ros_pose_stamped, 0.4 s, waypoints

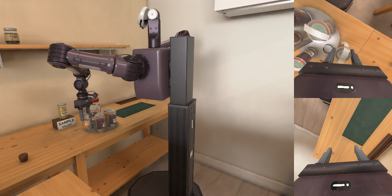R 318 -517 235, 0 0 -100, 93 37 0, 73. L 440 203 112, -1 0 -100, -14 99 0, 47. Base. Camera -410 938 494, 47 -85 -25, -88 -48 -3
right_pose: {position: {x: 0.3176, y: -0.5170, z: 0.2351}, orientation: {x: 0.563, y: 0.826, z: 0.000, w: 0.000}}
right_gripper: {position: 0.0728}
left_pose: {position: {x: 0.4397, y: 0.2033, z: 0.1115}, orientation: {x: 0.068, y: -0.998, z: -0.001, w: 0.004}}
left_gripper: {position: 0.0472}
base: {forward: 0.0000, left: 0.0000, turn_left: 0.000}

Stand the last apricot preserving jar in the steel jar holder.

right_pose: {position: {x: 0.3172, y: -0.5169, z: 0.2352}, orientation: {x: 0.563, y: 0.826, z: 0.001, w: 0.000}}
left_pose: {position: {x: 0.4878, y: 0.1401, z: 0.1162}, orientation: {x: 0.073, y: -0.997, z: 0.001, w: 0.001}}
left_gripper: {position: 0.0391}
base: {forward: -0.0001, left: -0.0003, turn_left: 0.000}
